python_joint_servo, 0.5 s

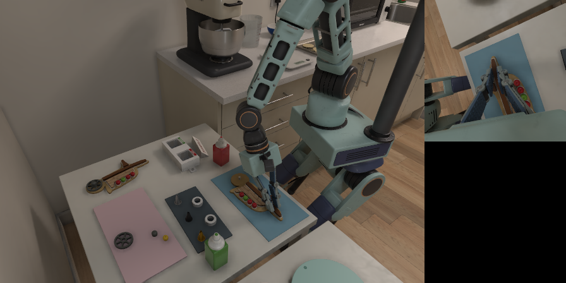R joints -31 27 -12 130 45 39 59, 309 212 36, -21 31 -93, 96 22 -15, 11. Torso joints 281. Base. Camera 631 734 703, -21 -77 -60, -96 27 -1
arm.servo_j([-0.538, 0.468, -0.202, 2.273, 0.792, 0.673, 1.028])
arm.gripper.move(0.011)
torso.move(0.281)
base.move(0.000, 0.000, 0.000)

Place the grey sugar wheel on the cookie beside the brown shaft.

arm.servo_j([-0.536, 0.469, -0.205, 2.267, 0.787, 0.679, 1.029])
arm.gripper.move(0.026)
